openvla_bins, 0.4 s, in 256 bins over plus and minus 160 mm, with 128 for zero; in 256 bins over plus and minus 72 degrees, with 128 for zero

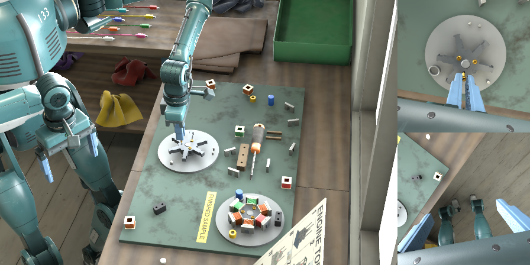R -289 70 1505, 5 74 67, -76 47 -46, 110. L -50 4 1823, 5 74 67, -18 66 -73, 8. Base. Camera 1301, -5 -74 -67

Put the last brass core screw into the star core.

128 128 128 128 128 128 255 128 129 129 127 125 131 0 128 128 128
